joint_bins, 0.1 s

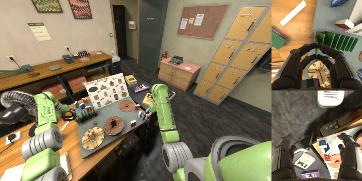R joints 7 -24 94 48 105 165 7, 469 -247 210, 0 0 -100, 0 100 0, 126, tips 18 -74 147, 18 74 147, -18 74 147, -18 -74 147. L joints 23 40 36 22 152 119 -123, 651 380 156, 11 -18 -98, 47 -86 21, 0, tips 19 7 146, 18 -8 146, -18 -8 146, -18 7 146. Torso joints 841. Base. Head -14 40. Camera 117 -19 797, 74 -18 -64, -24 -97 0

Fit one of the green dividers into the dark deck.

128 128 128 128 128 128 128 255 128 128 128 128 128 128 128 128 128 128 128 128 128 102 152 140 122 140 126 0 128 128 128 128 128 128 128 128 128 128 128 128 128 128 128 128 128 128
